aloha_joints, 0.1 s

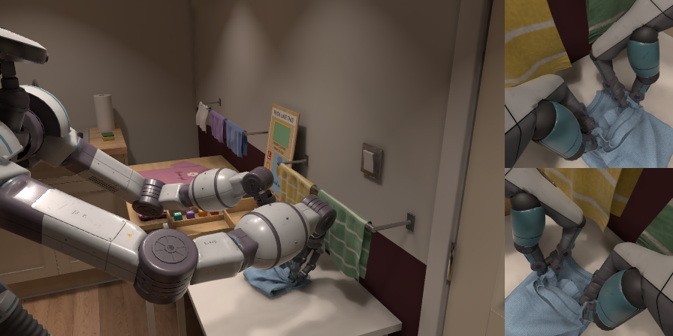R joints 88 20 -67 61 80 -73 -1, 829 -19 845, -43 1 -90, 69 65 -32, 0, tips 17 46 153, 29 62 155, 6 63 154. L joints 64 23 -36 88 41 -85 43, 790 72 847, -29 -30 -91, -95 -1 31, 0, tips 20 -47 153, 32 -62 155, 6 -60 152. Torso joints 476. Base. Camera 564 -1111 1543, 12 94 -31, 99 -13 -1
[1.118, 0.395, -0.628, 1.534, 0.720, -1.484, 0.748, 0.00, 0.020, -0.047, 0.153, 0.032, -0.062, 0.155, 0.006, -0.060, 0.152, 1.535, 0.357, -1.173, 1.072, 1.397, -1.270, -0.021, 0.00, 0.017, 0.046, 0.153, 0.029, 0.062, 0.155, 0.006, 0.063, 0.154, 0.476, 0.000, 0.000, 0.000]

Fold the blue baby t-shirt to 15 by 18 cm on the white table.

[1.122, 0.396, -0.626, 1.525, 0.724, -1.481, 0.741, 0.00, 0.025, -0.077, 0.141, 0.028, -0.042, 0.146, 0.007, -0.057, 0.150, 1.535, 0.357, -1.172, 1.069, 1.397, -1.270, -0.024, 0.00, 0.024, 0.075, 0.141, 0.028, 0.044, 0.146, 0.007, 0.055, 0.150, 0.476, 0.000, 0.000, 0.000]
